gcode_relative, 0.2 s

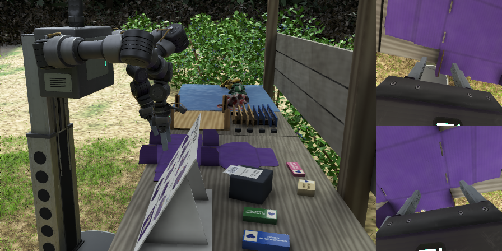R 473 -140 80, 12 2 -99, 15 -99 0, 97. L 372 64 68, 33 5 -94, 15 -99 0, 61. Base. Camera 862 -1569 562, -20 94 -27, 98 21 1

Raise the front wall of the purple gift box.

T1 G91 G1 X43.8 Y19.4 Z-17.4 A-0.4 B0.7 C0.0 S97.0
T2 G91 G1 X-0.1 Y-0.2 Z-1.3 A0.0 B0.1 C0.0 S31.7
